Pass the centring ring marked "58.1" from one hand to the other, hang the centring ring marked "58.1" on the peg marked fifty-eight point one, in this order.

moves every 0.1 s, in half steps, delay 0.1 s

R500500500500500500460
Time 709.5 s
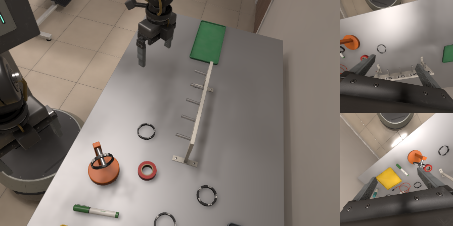C555 R441631310500600500563500577110e378555311 L504634397500600500563500577110e480556454

R502504501499496497460
R504510502500490496460
R509520504499480488460
R516530507497468481460
R522538510495456476460
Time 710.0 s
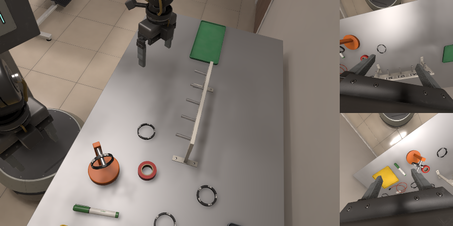C555 R443634310505600499555498583071e377556308 L504634397500600500563500577110e480556454

R522540510494450473468
R521542511495448472500
R523544512494448469500e470528454
R525546513494448469500e475532458
R524548515496448470500e479538458
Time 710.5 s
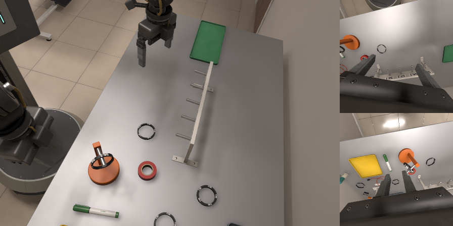C555 R448645313529596501514494599032e370562297 L504634397500600500563500577110e480556454

R527552518495448472500
R530556517495448472500
R530556517495450472500
R530554517496452474500
R524542515496462479500
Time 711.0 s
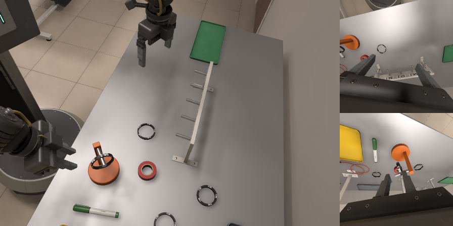C555 R456658317548587515469501595032e367574288 L504634397500600500563500577110e480556454

R519530511496472483500
R512516507499484488500
R507508505500492496500
R502502501501496498500
hold
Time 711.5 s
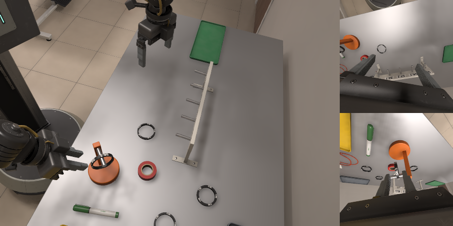C555 R459664319553582522452507588032e368583284 L504634397500600500563500577110e480556454

hold
hold
R505508502500502500500
R511516505500504500500e514502508
R516526509500506500500e523508512
R520530509500506500500e526518511
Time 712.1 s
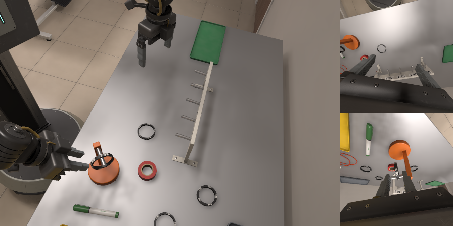C555 R460665320553582523453507588032e369584285 L504634397500600500563500577110e480556454

R522534510
R519530506500502500500
R515524506
R510516507
R507510503
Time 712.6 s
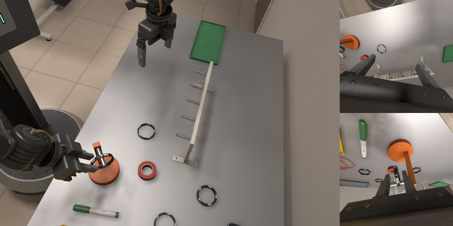C555 R465673322554582521455506589032e375589287 L504634397500600500563500577110e480556454

hold
R500500500
hold
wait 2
R500500500500500500468
hold
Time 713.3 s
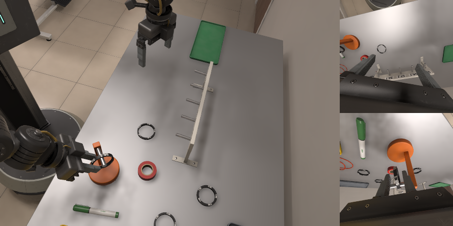C555 R466674322554582521455507589032e376590288 L504634397500600500563500577110e480556454

hold
hold
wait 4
R497490497 L500500500500500500474
R495482491
R497478481
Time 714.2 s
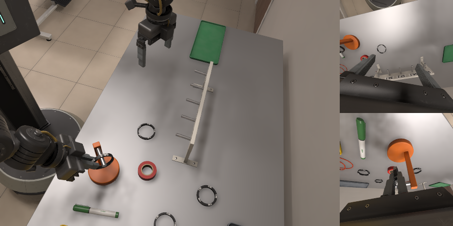C555 R466674322554582521455507589008e375590288 L504634397500600500563500577110e480556454

R506484472
R514490463
R521494457 L499500497
R517494455503500499500 L497502492497500503500
R513488455503500497500 L495504481490500507500
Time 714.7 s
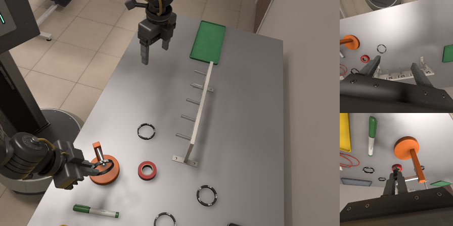C555 R468670315554582521455506589008e374589287 L504634396500600500563500577084e480556454

R501476452508498491500e471500481 L491510461482500512500
R496466455514496484500 L487512444476500516500
R501458463520496480500 L486514433471500520500
R512456481523496477500 L485512426468500523500
R530456507525494474500 L485514424465500524500
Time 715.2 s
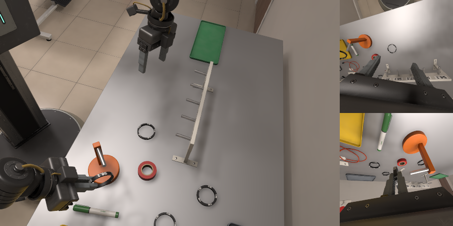C555 R469664304560574529454502589008e367591282 L502637386489598484562519576084e484562455

R542462534525492472500 L487514425464500523500
R547470562525494472500 L487514420464500523500e527556503
R544478580527494473500 L484516417465500524500
R535486594527494473500 L481516413465500524500
R526492596528494471500e516570503 L481516413464500522500
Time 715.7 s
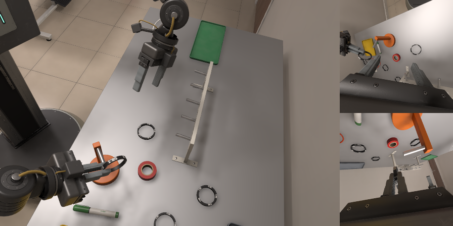C555 R479655314572551547449494586008e366602279 L498640366470585458555552565084e491576455

R516494592529496473500 L481518418464500522500
R509494580526496474500 L479518428466500522500
R506496555522496479500 L483514449474500519500
R507498534516496483500 L486510468481500514500
R506498516508498491500 L490504483488498508500
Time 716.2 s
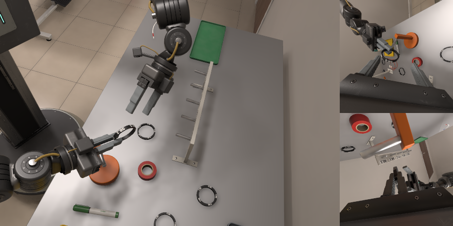C555 R483653334578522558443487581008e368619281 L493645348456564437543577548084e495594451

R503500508504500495500 L494502493492498503500
L499500497
R499500502 L498500499
hold
hold
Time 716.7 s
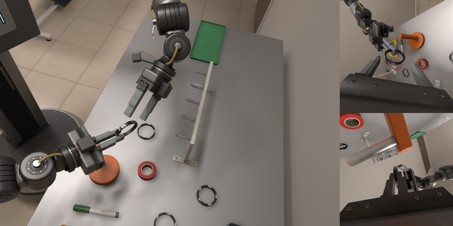C555 R484653336579516559442486580008e369623282 L492645345454559433540581543084e496598452

hold
L495504496
L490508487500502500500
L482516477
L478520471
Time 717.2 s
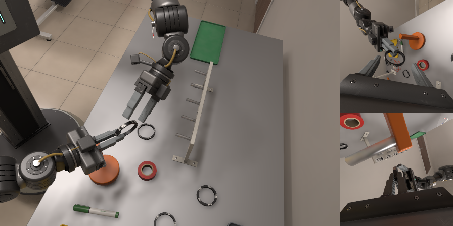C555 R484653336579516559442486580008e369623282 L491646344454559434540581543084e496599451

L478524471
L481520474500500500500
L485518480
L489514484
L495506491
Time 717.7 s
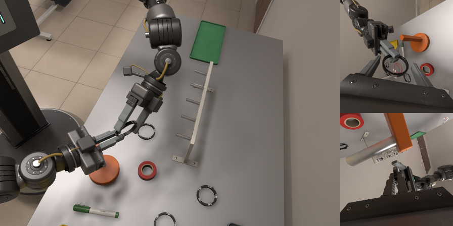C555 R484653336579516559442486580008e369623282 L486652337453559434540581543084e496602445

L497502497
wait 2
R500500500 L498500499500500500460
L498500499500500500460
L500498500500500500460
L499498502500500500460
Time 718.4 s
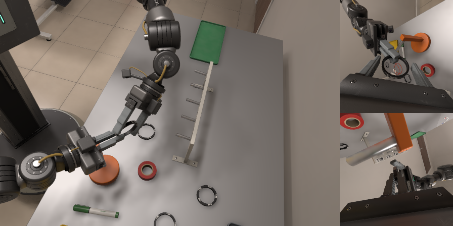C555 R484653336579516559442486580008e369623282 L486653336453559434540581543077e495603444

L501500503500500500460e499490502
L502500501500500500490e501492503
L500500500500500500490
L500500500500500500490
hold
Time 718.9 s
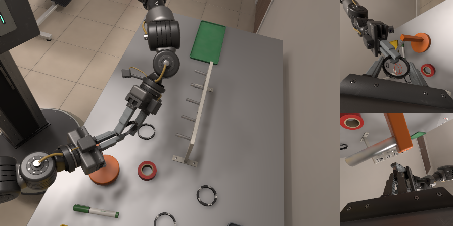C555 R484653336579516559442486580008e369623282 L486652336453558434540581543066e495602444

hold
hold
hold
R498498499501498498524
hold
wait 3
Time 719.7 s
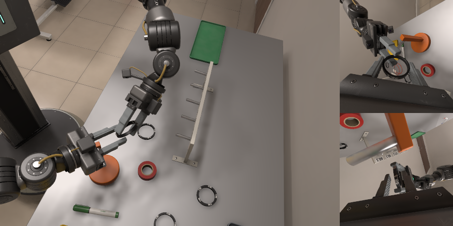C555 R484653336578515560441487580032e369624282 L486652336453559434540581543066e495602444

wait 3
R492498494499502502500
R479496484
R457492468 L501500503
R439488454e440484467 L503502503503498499500
R431486444e428478464 L512510512507494494500
